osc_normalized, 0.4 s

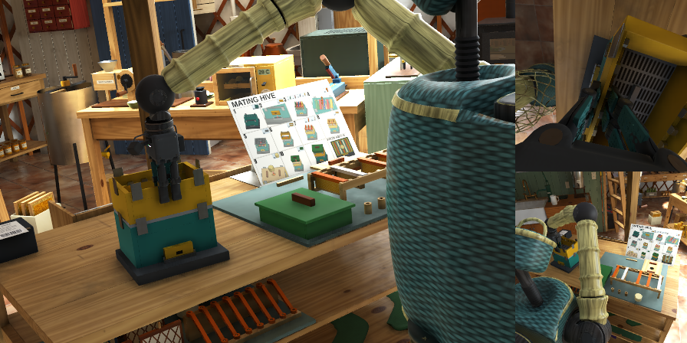R 617 352 187, 4 0 -100, 98 -19 4, 14. Base. Camera -737 1053 654, 78 -56 -28, -60 -79 -10

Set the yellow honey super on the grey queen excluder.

[0.001, 0.001, -0.006, 0.007, 0.010, 0.001, 0.53, 0.000, 0.000, 0.000]
